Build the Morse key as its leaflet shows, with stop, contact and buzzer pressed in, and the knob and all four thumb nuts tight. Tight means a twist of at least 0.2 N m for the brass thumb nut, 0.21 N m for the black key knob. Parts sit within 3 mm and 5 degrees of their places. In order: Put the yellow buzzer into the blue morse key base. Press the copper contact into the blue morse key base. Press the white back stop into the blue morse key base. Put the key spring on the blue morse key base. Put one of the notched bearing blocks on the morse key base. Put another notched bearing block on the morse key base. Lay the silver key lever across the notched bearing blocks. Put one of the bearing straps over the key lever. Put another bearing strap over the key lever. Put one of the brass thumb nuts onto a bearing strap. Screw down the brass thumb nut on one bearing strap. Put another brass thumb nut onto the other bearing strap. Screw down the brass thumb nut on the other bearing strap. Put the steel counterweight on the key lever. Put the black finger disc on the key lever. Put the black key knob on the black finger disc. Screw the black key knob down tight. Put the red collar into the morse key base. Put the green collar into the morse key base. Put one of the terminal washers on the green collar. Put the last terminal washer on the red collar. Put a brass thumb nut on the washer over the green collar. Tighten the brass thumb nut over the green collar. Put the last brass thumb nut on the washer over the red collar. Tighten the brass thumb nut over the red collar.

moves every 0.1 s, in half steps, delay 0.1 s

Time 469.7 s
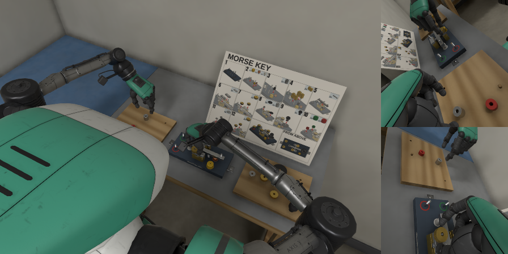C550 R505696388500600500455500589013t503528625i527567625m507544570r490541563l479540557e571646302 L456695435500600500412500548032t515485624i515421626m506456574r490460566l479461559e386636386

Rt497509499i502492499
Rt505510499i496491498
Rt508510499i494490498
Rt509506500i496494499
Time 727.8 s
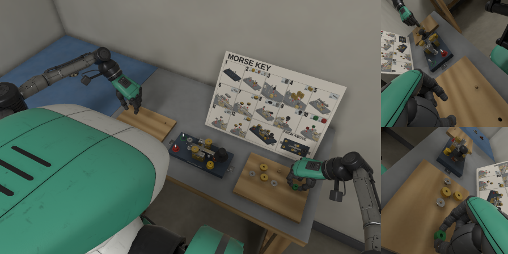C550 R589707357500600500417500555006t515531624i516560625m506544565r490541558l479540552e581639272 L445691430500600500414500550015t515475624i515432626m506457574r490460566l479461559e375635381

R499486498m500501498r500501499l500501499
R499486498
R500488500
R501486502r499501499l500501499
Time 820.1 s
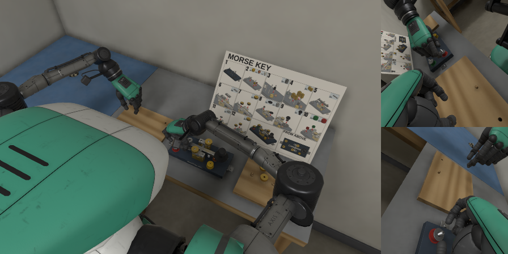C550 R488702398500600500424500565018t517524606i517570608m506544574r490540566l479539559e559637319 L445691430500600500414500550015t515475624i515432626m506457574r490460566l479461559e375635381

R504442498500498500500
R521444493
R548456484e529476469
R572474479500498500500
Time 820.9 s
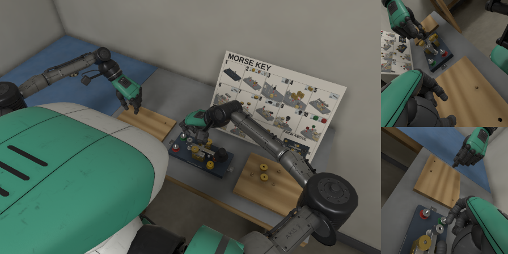C550 R509688392500600500423500564018t517524606i517570608m506544574r490540566l479539559e571633304 L445691430500600500414500550015t515475624i515432626m506457574r490460566l479461559e375634381

R584500475
R584502475
R584498475500498500500
R584498475e516498458
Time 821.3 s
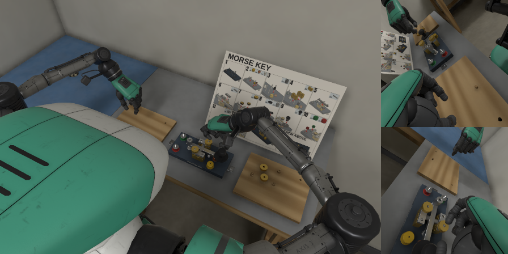C550 R527688386500600500422500563018t517524606i517570608m506544574r490540566l479539559e577634294 L445691430500600500414500550015t515475624i515432626m506457574r490460566l479461559e375635381

R583498477
R581500478
R578504478
R574506478500498500500
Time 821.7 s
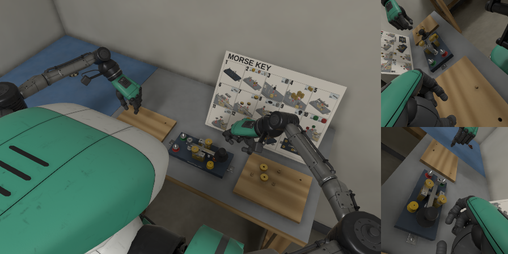C550 R545688381500600500422500562018t517524606i517570608m506544574r490540566l479539559e579634286 L445691430500600500414500550015t515475624i515432626m506457574r490460566l479461559e375635381

R568514479
R557518484
R547522487e501500493
R538518491499498498500
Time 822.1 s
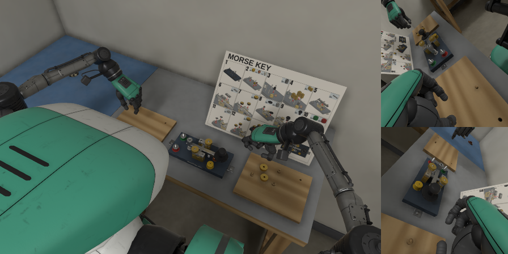C550 R559692378500600500421500561018t517524606i517570608m506544574r490540566l479539559e580636282 L445691430500600500414500550015t515475624i515432626m506457574r490460566l479461559e375635381

R530516493
R521514493
R516508496
R508504498
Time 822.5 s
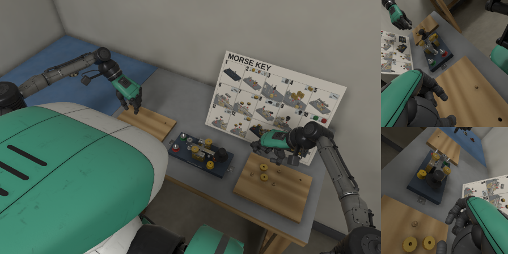C550 R565695376500600500421500561018t517524606i517570608m506544574r490540566l479539559e580636282 L445691430500600500414500550015t515475624i515432626m506457574r490460566l479461559e375634381

hold
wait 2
Rt501498504i499504506
Rt501489514i498514515
Rt501476517i498527515
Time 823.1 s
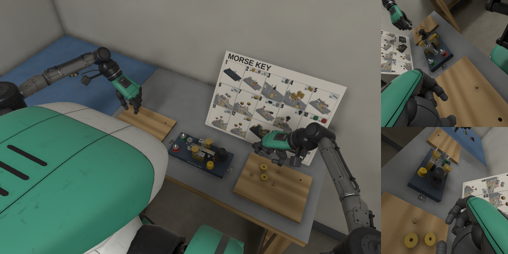C550 R566695376500600500421500561021t517522609i516573612m506544574r490540566l479539559e580636282 L445691430500600500414500550015t515475624i515432626m506457574r490460566l479461559e375634381

Rt498471512i499529508
Rt499476503
Rt498488499
Rt499495499
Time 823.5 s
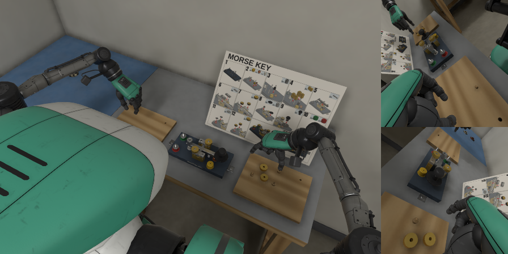C550 R566695376500600500421500561070t516490624i515605624m506544574r490540566l479539559e580636282 L445691430500600500414500550015t515475624i515432626m506457574r490460566l479461559e375634381

hold
hold
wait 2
Rt499510502i500489502
Rt499516502i500484502
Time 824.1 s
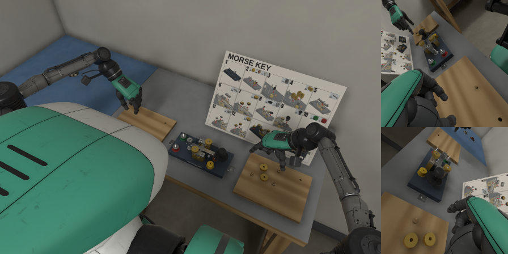C550 R566695376500600500421500561068t515490624i515602625m506544574r490540566l479539559e580636282 L445691430500600500414500550015t515475624i515432626m506457574r490460566l479461559e375634381

Rt500515501i500485501
Rt500510500i500489500
Rt500508500i500490500
Rt500511500i500489500
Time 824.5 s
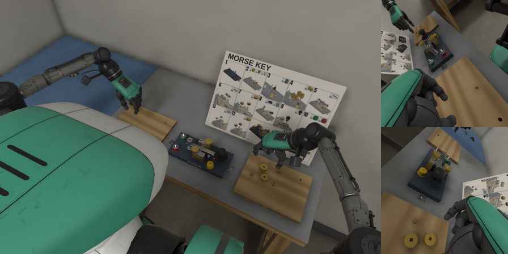C550 R566695376500600500421500561042t515507625i515584626m506544574r490540566l479539559e580636282 L445691430500600500414500550015t515475624i515432626m506457574r490460566l479461559e375634381

Rt500510500i500489500
Rt500508500i500495500
Rt500508500i500495500
Rt500501499i500494499m500500499r500500499
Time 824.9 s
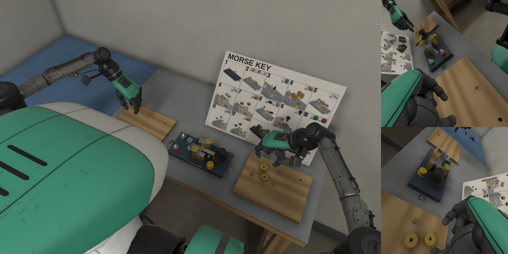C550 R566695376500600500421500561025t515518625i515574626m506544574r490540566l479539559e580636282 L445691430500600500414500550015t515475624i515432626m506457574r490460566l479461559e375634381

Rt500500499i500497500m499500500r500499500
Rt500501500i500499500r499500500
Rt500506499i500496499m500500499r500500499l500500499
Rt500501500i500500499m501500500r500501500l500500501
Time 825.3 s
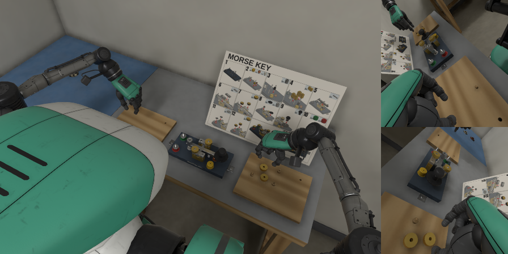C550 R566695376500600500421500561021t515521624i515570625m506544574r490540566l479539559e580636282 L445691430500600500414500550015t515475624i515432626m506457574r490460566l479461559e375634381

R502500499t500501500i500501500m500500501
R501502497m500500501r500500501l500500501
R499506498
R499512498t500501500
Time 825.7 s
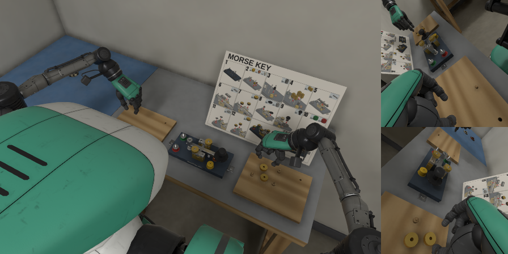C550 R566696376500600500421500561021t515522624i515571625m506544574r490540566l479539560e580637282 L445691430500600500414500550015t515475624i515432626m506457574r490460566l479461559e375634381

R500516500
R500516500
R500516500
R500518500
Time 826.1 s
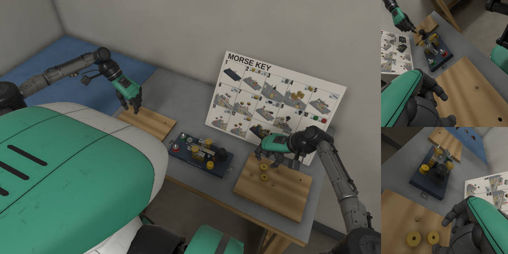C550 R566700376500600500421500561020t515522624i515571625m506544574r490540566l479539560e580638282 L445691430500600500414500550015t515475624i515432626m506457574r490460566l479461559e375634381

R498516501
R497514499
R499512498
R500508500
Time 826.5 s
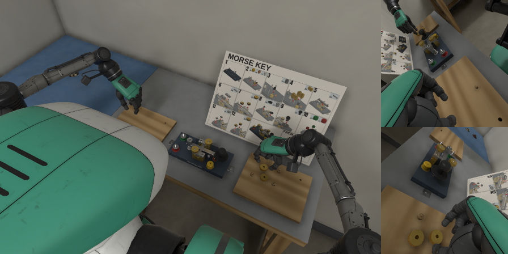C550 R566703376500600500421501561020t515522624i515571625m506544574r490540566l479539560e579639282 L445691430500600500414500550015t515475624i515432626m506457574r490460566l479461559e375634381

R500504500
hold
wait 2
R500500500
R500502500
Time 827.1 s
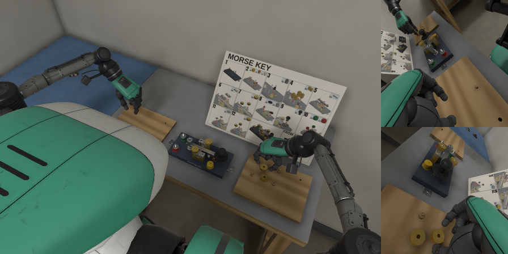C550 R566704376500600500421500561020t515522624i515571625m506544574r490540566l479539560e579640283 L445691430500600500414500550015t515475624i515432626m506457574r490460566l479461559e375634381

R500504500
R500506500
R500508500
R500508500
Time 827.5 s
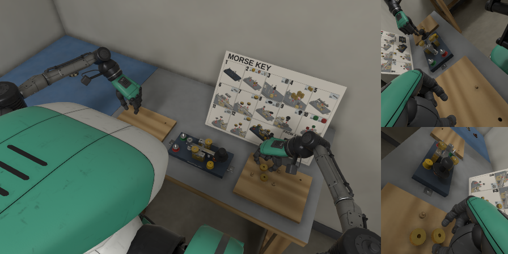C550 R566705376500600500421500561020t515522624i515571625m506544574r490540566l479539560e579640283 L445691430500600500414500550015t515475624i515432626m506457574r490460566l479461559e375634381

R500506500
R502506499
R502506499
hold
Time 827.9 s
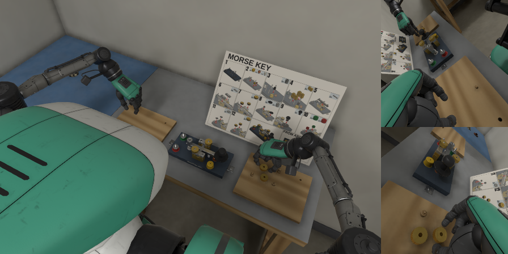C550 R566707376500600500421500561020t515522624i515571625m506544574r490540566l479539560e579641283 L445691430500600500414500550015t515475624i515432626m506457574r490460566l479461559e375634381

hold
R500500500
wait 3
Rt500505500i500495500
Rt500511500i500489500
Rt500503500i500497500r500500499l500500499
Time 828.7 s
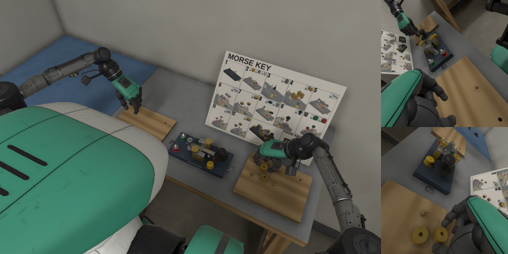C550 R566707376500600500421500561013t515527624i515567626m506543574r490540566l479539560e579641283 L445691430500600500414500550015t515475624i515432626m506457574r490460566l479461559e375634381

Rt501507498i501493498m500500498r500500498l500500498
Rt501512496i502489496m500500497r500500497l501500497
Rt501513496i501488496m500500497r500500497
Rt501513497i501488497m500500497r500500497l501501497
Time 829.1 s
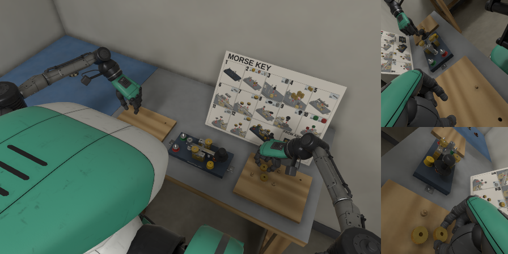C550 R566707376500600500421500561010t515529624i516565625m506544572r490540563l479539557e579641283 L445691430500600500414500550015t515475624i515432626m506457574r490460566l479461559e375634381

Rt501512497m500500497r500500497
Rm500500497r500500497l500500498
Rm500500497r500500497l500500498
hold
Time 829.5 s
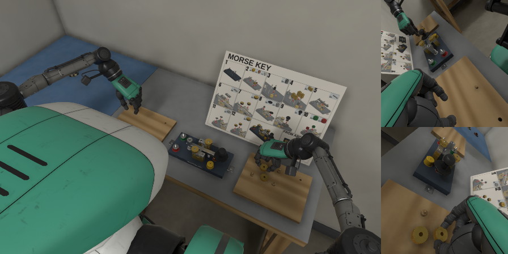C550 R566707376500600500421500561010t515529624i515565625m507544567r490540559l479540554e579641283 L445691430500600500414500550015t515475624i515432626m506457574r490460566l479461559e375634381

Rm500500497r500501497l500501498
R500498500
R500496500m500500497l500501498
R497494499
R499492498m500501498r500501499l500501499
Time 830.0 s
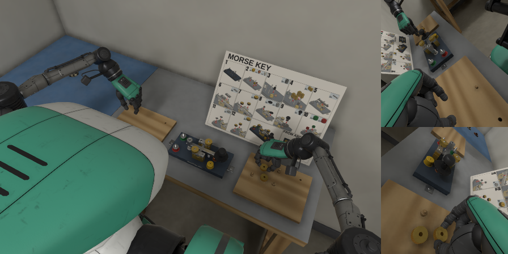C550 R566706376500600500421500561010t515529624i515565625m507544564r490541557l478541552e579641283 L445691430500600500414500550015t515475624i515432626m506457574r490460566l479461559e375634381

R500492500
R500494500
Rr499502499
hold
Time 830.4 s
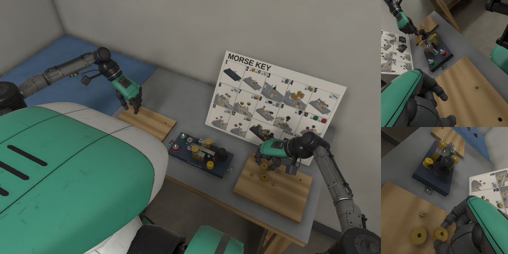C550 R566705376500600500421500561010t515529624i515565625m507545563r490543556l478542551e579640283 L445691430500600500414500550015t515475624i515432626m506457574r490460566l479461559e375634381

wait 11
R499496498
R501492497
R501484497
R500480500
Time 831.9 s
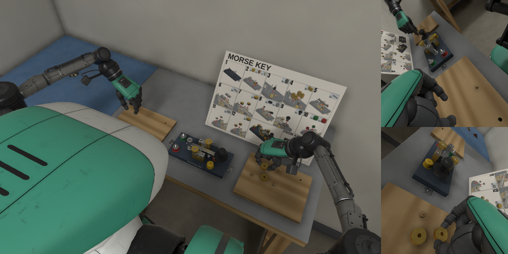C550 R566704375500600500421500561010t515529624i515565625m507545563r490543556l478542551e579640282 L445691430500600500414500550015t515475624i515432626m506457574r490460566l479461559e375634381

R498474501
R498468501
R498462501e504482498
R498460501
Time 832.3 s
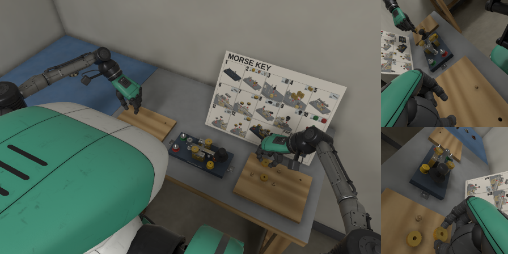C550 R566697376501600500421500561010t515529624i515565625m507545563r490543556l478542551e580637282 L445691430500600500414500550015t515475624i515432626m506457574r490460566l479461559e375634381

R494454505
R485454510
R466462517498496501500
R448472527498490501500
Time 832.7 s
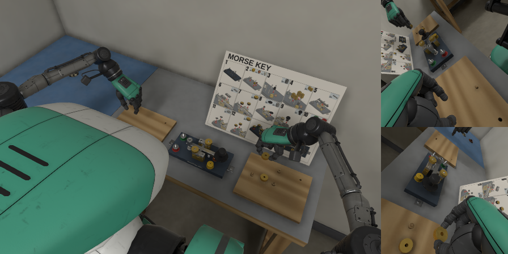C550 R562688378500600500420500560010t515529624i515565625m507545563r490543556l478542551e580635283 L445691430500600500414500550015t515475624i515432626m506457574r490460566l479461559e375635381

R440484533500484500500e490492541
R439492534500482500500
R438496532501480502500
R437496530501480502500
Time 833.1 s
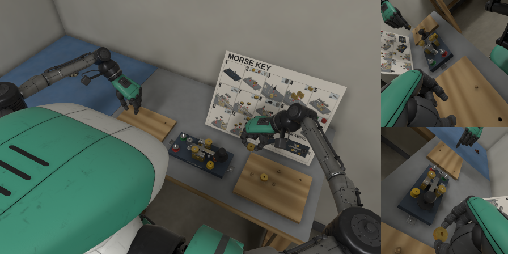C550 R549686385500600499413500549010t515529624i515565625m507545563r490543556l478542551e577634293 L445691430500600500414500550015t515475624i515432626m506457574r490460566l479461559e375635381

R437498530500480500500
R434498529502478499500
R434500529502480499500e472498550
R436500529500480500500
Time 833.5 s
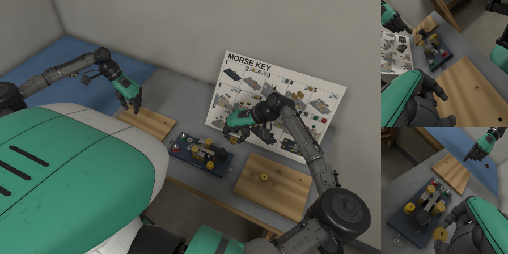C550 R535686391500600500406500535010t515529624i515565625m507545563r490543556l478542551e571635304 L445691430499600500414500550015t515475624i515432626m506457574r490460566l479461559e375635381

R436498529500480500500
R436500529500480500500
R437496530500480500500
R436498529501478502500e457496552
